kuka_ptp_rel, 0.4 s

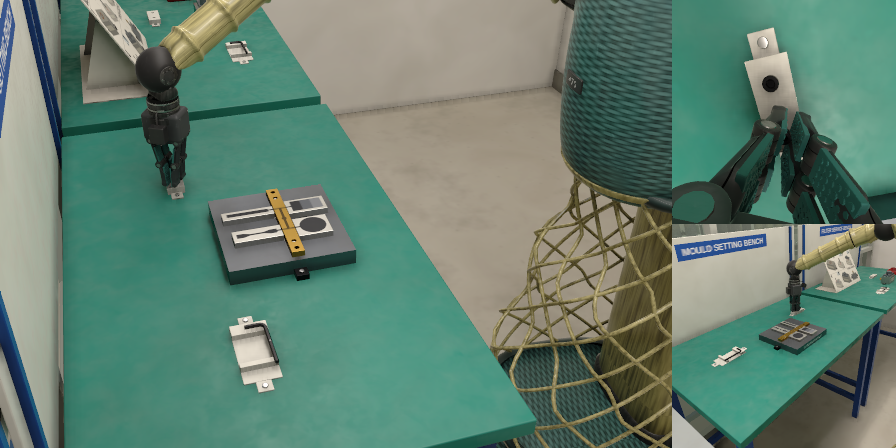R joints 103 21 46 62 -58 -64 -38, 957 -196 37, -1 0 -100, -92 40 1, 7. Torso joints 686. Camera 873 1239 852, -15 -82 -56, -98 18 0

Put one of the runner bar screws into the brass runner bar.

PTP_REL {A1 0.46, A2 0.07, A3 -0.04, A4 0.18, A5 0.18, A6 -0.28, A7 -0.02}
GRIP(0.0)
